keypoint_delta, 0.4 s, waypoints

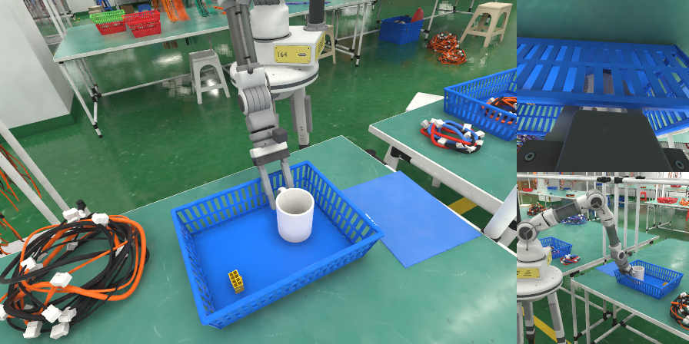R 21 464 448, 21 83 -52, 93 0 37, 40. Camera 510, -5 64 77, 100 8 0

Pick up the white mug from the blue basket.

R500500500538499515463500485
